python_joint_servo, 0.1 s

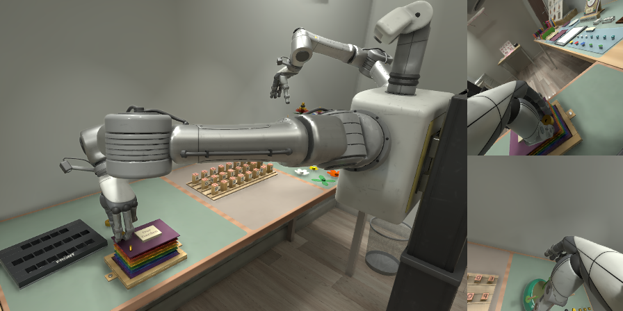R joints 86 77 -60 107 -109 95 -105, 602 -303 318, 0 0 -100, 87 -49 0, 104, tips 9 -10 133, 25 112 135, 7 113 135, -11 113 131. L joints 62 83 -71 100 109 -109 -155, 476 527 96, 0 -2 -100, 100 -10 0, 17, tips 16 -33 134, 25 -65 135, 7 -67 135, -12 -46 60. Torso joints 676. Base. Camera -161 834 569, 62 -70 -36, -73 -68 5
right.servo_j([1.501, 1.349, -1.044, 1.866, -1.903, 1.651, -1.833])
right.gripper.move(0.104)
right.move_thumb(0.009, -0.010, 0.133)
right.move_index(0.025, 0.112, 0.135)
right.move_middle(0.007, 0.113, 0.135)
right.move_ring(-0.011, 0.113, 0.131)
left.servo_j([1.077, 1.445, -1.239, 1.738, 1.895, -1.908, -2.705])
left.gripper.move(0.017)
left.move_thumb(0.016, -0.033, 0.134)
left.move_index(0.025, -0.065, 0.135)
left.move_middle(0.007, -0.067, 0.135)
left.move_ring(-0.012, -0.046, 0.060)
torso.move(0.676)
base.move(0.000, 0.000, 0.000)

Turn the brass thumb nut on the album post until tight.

left.servo_j([1.068, 1.446, -1.247, 1.847, 1.748, -1.935, -2.886])
left.gripper.move(0.003)
left.move_thumb(0.016, -0.047, 0.130)
left.move_index(0.024, -0.061, 0.134)
left.move_middle(0.006, -0.061, 0.132)
